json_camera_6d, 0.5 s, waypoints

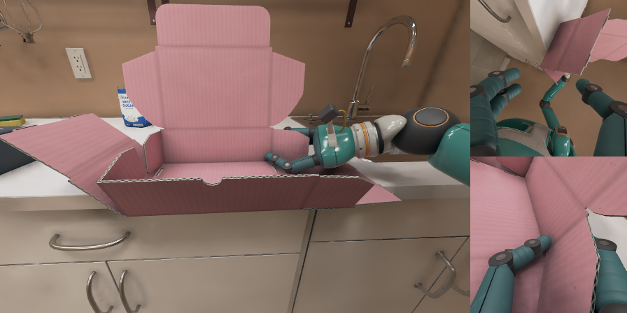R 75 -4 367, -87 14 47, 20 -77 61, 2, tips 0 -5 142, 12 19 148, -12 9 144. L -309 32 155, 82 10 56, 12 -99 -1, 74, tips 0 46 146, 12 -45 146, -12 -45 147. Base. Head -3 24. Camera 1072, 0 -92 -40
{"right": {"position": [0.075, -0.004, 0.367], "rotation": [-0.445, -0.620, -0.646, 0.197, -0.771, 0.606], "gripper": 0.002, "thumb": [0.000, -0.005, 0.142], "index": [0.012, 0.019, 0.148], "middle": [-0.012, 0.009, 0.144]}, "left": {"position": [-0.309, 0.032, 0.155], "rotation": [-0.555, -0.078, 0.828, 0.125, -0.992, -0.010], "gripper": 0.074, "thumb": [0.000, 0.046, 0.146], "index": [0.012, -0.045, 0.146], "middle": [-0.012, -0.045, 0.147]}, "base": [0.000, 0.000, 0.000], "head": [-0.047, 0.413]}

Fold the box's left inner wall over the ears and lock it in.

{"right": {"position": [0.076, 0.007, 0.371], "rotation": [-0.450, -0.610, -0.652, 0.194, -0.779, 0.596], "gripper": 0.000, "thumb": [0.000, -0.001, 0.140], "index": [0.012, 0.003, 0.142], "middle": [-0.012, 0.006, 0.143]}, "left": {"position": [-0.239, 0.031, 0.198], "rotation": [-0.483, 0.092, 0.871, -0.047, -0.996, 0.079], "gripper": 0.074, "thumb": [0.000, 0.045, 0.146], "index": [0.012, -0.045, 0.146], "middle": [-0.012, -0.045, 0.146]}, "base": [0.000, 0.000, -0.001], "head": [-0.047, 0.413]}
